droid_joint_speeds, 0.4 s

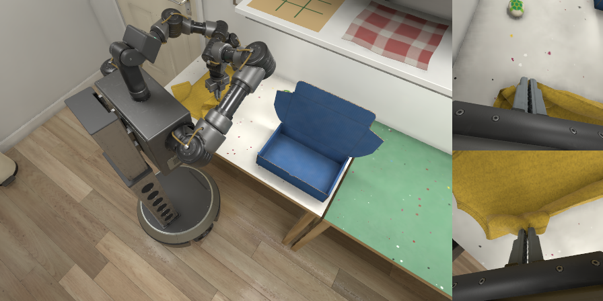R joints 115 -3 -106 107 -65 19 119, 418 26 103, -1 2 -100, 99 -14 -1, 4. L joints 94 20 -107 71 -37 25 73, 667 46 58, 11 -64 -76, -98 -18 0, 3. Torso joints 607. Base. Camera -145 -665 1060, 34 38 -86, 74 -68 -1

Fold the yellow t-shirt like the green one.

[0.04, 0.09, -0.03, 0.09, -0.03, 0.01, -0.14, 0.94, -0.04, -0.04, 0.03, -0.05, 0.04, 0.00, -0.01, 1.00, 0.000, 0.000, 0.000, 0.000]
